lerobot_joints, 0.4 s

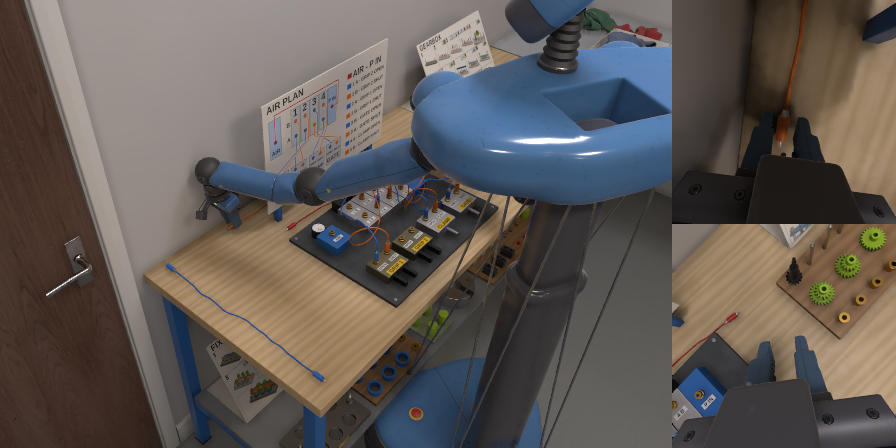R joints -10 18 124 -12 -109 11, 572 -175 220, 56 -10 -82, -15 -99 2, 24. L joints 45 48 39 15 -92 -107, 535 597 26, 12 -24 -96, -88 -48 1, 24. Torso joints 695. Base. Camera -903 827 1279, 70 -27 -66, -35 -94 2
{"right_j1.pos": -9.7, "right_j2.pos": 18.1, "right_j3.pos": 124.0, "right_j4.pos": -11.9, "right_j5.pos": -108.7, "right_j6.pos": 10.5, "right_grip.pos": 26, "left_j1.pos": 45.4, "left_j2.pos": 48.2, "left_j3.pos": 38.9, "left_j4.pos": 14.6, "left_j5.pos": -92.0, "left_j6.pos": -107.1, "left_grip.pos": 26, "t1.pos": 695.3, "forward.pos": 0.0, "left.pos": 0.0, "turn_left.pos": 0.0}

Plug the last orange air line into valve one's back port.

{"right_j1.pos": -9.8, "right_j2.pos": 18.2, "right_j3.pos": 123.8, "right_j4.pos": -12.0, "right_j5.pos": -108.7, "right_j6.pos": 10.6, "right_grip.pos": 26, "left_j1.pos": 45.4, "left_j2.pos": 49.6, "left_j3.pos": 33.4, "left_j4.pos": 14.5, "left_j5.pos": -88.1, "left_j6.pos": -108.1, "left_grip.pos": 26, "t1.pos": 695.3, "forward.pos": 0.1, "left.pos": -0.1, "turn_left.pos": 0.0}
